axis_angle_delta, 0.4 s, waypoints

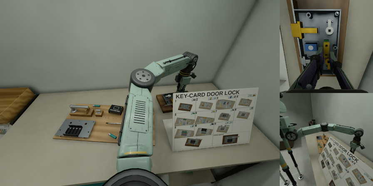R 789 -343 842, 0 0 -100, 100 9 0, 13. Base. Camera 239 -9 1349, 74 -8 -66, -10 -99 0

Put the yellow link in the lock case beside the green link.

position: 0.0 0.0 -1.9; rotation: 0.72 -0.06 0.69 0.7; gripper: 0.6
base: 0.0 0.0 0.0
